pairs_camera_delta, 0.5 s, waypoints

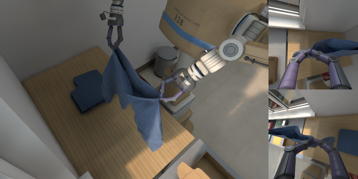R -98 -199 887, -11 97 23, -70 -24 67, 0, tips 0 -9 143, 0 6 142. L 112 24 759, -67 53 52, -52 -84 17, 0, tips 0 1 141, 0 -9 148. Base. Camera 1157, 4 -60 -80

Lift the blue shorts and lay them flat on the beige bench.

R: position x=+29 y=-32 z=-72 rotation rx=-0.3 ry=+3.2 rz=-5.4 thumb thumb_x=+0 thumb_y=+25 thumb_z=-15 index index_x=+0 index_y=-36 index_z=-26 | L: position x=-21 y=+33 z=+103 rotation rx=+25.0 ry=-11.7 rz=+1.8 thumb thumb_x=+0 thumb_y=-22 thumb_z=-15 index index_x=+0 index_y=+46 index_z=-38 | base forward=+0 left=+0 turn_left=+0.0
